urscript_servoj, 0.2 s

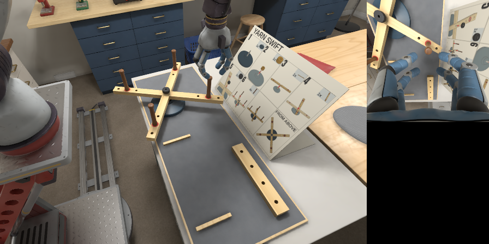R joints -4 37 100 0 43 3, 725 38 212, 0 0 -100, 100 1 0, 42, tips 19 -28 147, 18 30 147, -18 26 146, -18 -26 146. Torso joints 591. Base. Camera 448 -479 608, 20 63 -75, 94 -35 -4
servoj([-0.0650, 0.6400, 1.7408, 0.0048, 0.7582, 0.0524])
rq_move(170)
set_thumb([0.019, -0.028, 0.147])
set_index([0.018, 0.030, 0.147])
set_middle([-0.018, 0.026, 0.146])
set_ring([-0.018, -0.026, 0.146])
set_torso([0.591])
set_base([0.000, 0.000, 0.0000])

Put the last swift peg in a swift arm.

servoj([-0.0648, 0.5892, 1.7156, 0.0044, 0.8382, 0.0529])
rq_move(150)
set_thumb([0.019, -0.033, 0.147])
set_index([0.018, 0.034, 0.146])
set_middle([-0.018, 0.033, 0.147])
set_ring([-0.018, -0.033, 0.147])
